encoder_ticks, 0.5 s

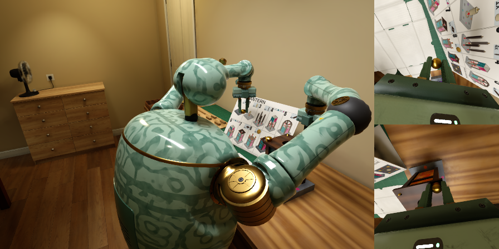R joints 126 11 -112 66 152 -104 88, 584 -69 223, 0 0 -100, -10 -99 0, 23. L joints 129 37 -116 65 152 -113 116, 600 316 242, -2 -1 -100, 82 -57 -1, 24. Torso joints 258. Base. Camera -216 -538 660, 45 81 -39, 86 -51 -6
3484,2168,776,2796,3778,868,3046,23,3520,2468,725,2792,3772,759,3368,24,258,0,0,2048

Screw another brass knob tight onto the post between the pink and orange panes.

3495,2168,757,2806,3785,887,3371,14,3520,2469,725,2792,3771,759,3368,0,258,0,0,2048
